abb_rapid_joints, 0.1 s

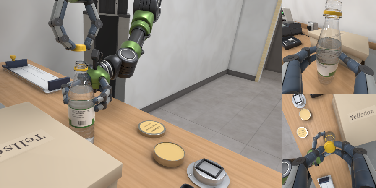R joints -10 48 55 41 -105 73, 724 -31 253, 19 9 -98, 54 -84 3, 24, tips 0 -20 146, 12 22 146, -12 20 146. L joints -17 20 48 106 -35 -18, 735 -25 114, 96 -17 -20, -18 -98 0, 53, tips 0 34 144, 12 -37 146, -12 -37 146. Torso joints 815. Camera 1259 49 359, -92 12 -38, 9 99 8
T_ROB_R: MoveAbsJ [-9.8,48.0,54.9,41.3,-105.0,72.9], vmax, fine, tool0;
T_ROB_R: g_MoveTo 23.7;
T_ROB_R: Set_thumb [0.0,-19.8,145.8];
T_ROB_R: Set_index [11.5,21.6,146.3];
T_ROB_R: Set_middle [-11.5,20.3,146.2];
T_ROB_L: MoveAbsJ [-16.9,20.3,48.3,106.0,-35.0,-17.7], vmax, fine, tool0;
T_ROB_L: g_MoveTo 53.5;
T_ROB_L: Set_thumb [0.0,33.7,144.1];
T_ROB_L: Set_index [11.5,-37.1,146.3];
T_ROB_L: Set_middle [-11.5,-36.7,145.9];
Set_torso [814.8];

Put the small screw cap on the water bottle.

T_ROB_R: MoveAbsJ [-11.0,58.9,32.2,38.3,-99.6,69.5], vmax, fine, tool0;
T_ROB_R: g_MoveTo 8.9;
T_ROB_R: Set_thumb [0.0,-12.3,143.8];
T_ROB_R: Set_index [11.5,14.2,144.3];
T_ROB_R: Set_middle [-11.5,14.8,144.8];
T_ROB_L: MoveAbsJ [-16.9,20.5,47.7,106.3,-35.1,-18.0], vmax, fine, tool0;
T_ROB_L: g_MoveTo 39.1;
T_ROB_L: Set_thumb [0.0,9.0,137.3];
T_ROB_L: Set_index [11.5,-13.4,141.3];
T_ROB_L: Set_middle [-11.5,-14.0,141.0];
